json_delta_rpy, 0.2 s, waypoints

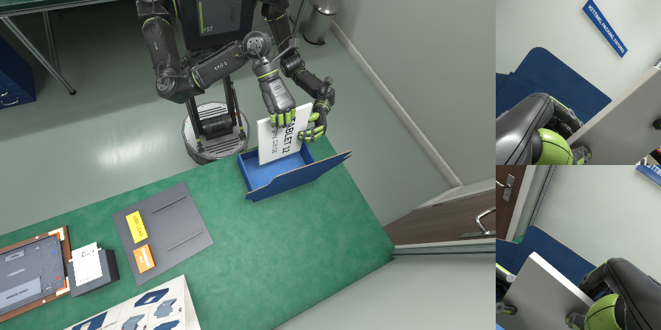R 579 47 1167, 21 17 -96, 97 9 23, 5, tips 15 35 123, 21 56 125, 5 55 125, -12 53 120, -27 55 110. L 593 131 1073, 11 -99 -11, -96 -8 -25, 4, tips 16 -35 124, 22 -56 125, 3 -54 125, -12 -53 121, -28 -52 110. Base. Camera 885 -259 1740, -32 23 -92, 36 93 10

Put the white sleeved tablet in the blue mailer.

{"right": {"position": {"x": 2.0, "y": -16.0, "z": -3.8}, "rotation": {"roll": 8.7, "pitch": 1.0, "yaw": 0.3}, "grip": 0.00, "thumb": {"thumb_x": 2.2, "thumb_y": 32.0, "thumb_z": -15.0}, "index": {"index_x": -1.6, "index_y": -23.8, "index_z": -12.5}, "middle": {"middle_x": 0.2, "middle_y": -6.9, "middle_z": -3.3}, "ring": {"ring_x": 1.1, "ring_y": -5.1, "ring_z": -2.4}, "little": {"little_x": 0.0, "little_y": -0.2, "little_z": 0.0}}, "left": {"position": {"x": 0.5, "y": -2.7, "z": 10.4}, "rotation": {"roll": 9.1, "pitch": 1.1, "yaw": 0.4}, "grip": 0.00, "thumb": {"thumb_x": 4.5, "thumb_y": -39.6, "thumb_z": -22.6}, "index": {"index_x": -2.6, "index_y": 21.6, "index_z": -10.7}, "middle": {"middle_x": 1.7, "middle_y": 12.2, "middle_z": -6.0}, "ring": {"ring_x": 0.5, "ring_y": 4.0, "ring_z": -1.8}, "little": {"little_x": 0.9, "little_y": 2.1, "little_z": -0.8}}, "base": {"forward": 0.0, "left": -0.1, "turn_left": 0.0}}
